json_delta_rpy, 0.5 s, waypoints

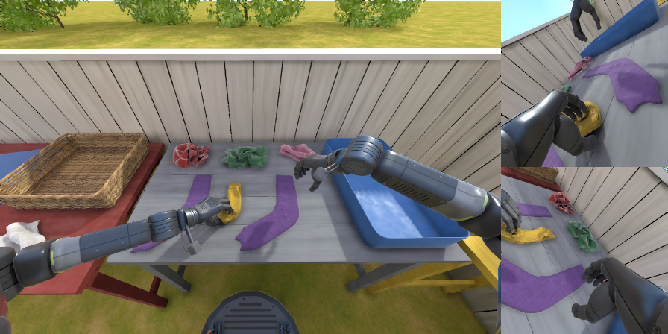R 468 -193 932, 0 0 -100, 87 50 0, 50, tips 15 14 125, 21 80 125, 4 79 125, -13 80 122, -27 82 109. L 404 105 806, 24 -24 -94, -66 67 -34, 46, tips 15 -16 124, 21 -78 125, 4 -77 125, -12 -78 122, -28 -80 109. Base. Head 0 43. Camera 94 0 1386, 70 0 -71, 0 -100 0

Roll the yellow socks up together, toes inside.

{"right": {"position": {"x": 0.0, "y": 0.1, "z": 0.0}, "grip": 0.53, "thumb": {"thumb_x": 0.0, "thumb_y": 0.2, "thumb_z": 0.0}, "middle": {"middle_x": 0.0, "middle_y": -0.2, "middle_z": 0.0}, "little": {"little_x": 0.1, "little_y": 0.2, "little_z": 0.0}}, "left": {"position": {"x": 2.4, "y": -2.3, "z": 0.7}, "rotation": {"roll": -3.8, "pitch": -3.9, "yaw": 0.1}, "grip": 0.34, "thumb": {"thumb_x": 0.1, "thumb_y": -7.2, "thumb_z": 0.0}, "index": {"index_x": 0.0, "index_y": 8.5, "index_z": 0.0}, "middle": {"middle_x": 0.0, "middle_y": 6.9, "middle_z": 0.0}, "ring": {"ring_x": 0.0, "ring_y": 8.5, "ring_z": 0.1}, "little": {"little_x": -0.1, "little_y": 10.5, "little_z": 0.0}}, "base": {"forward": 0.1, "left": 0.0, "turn_left": 0.0}}
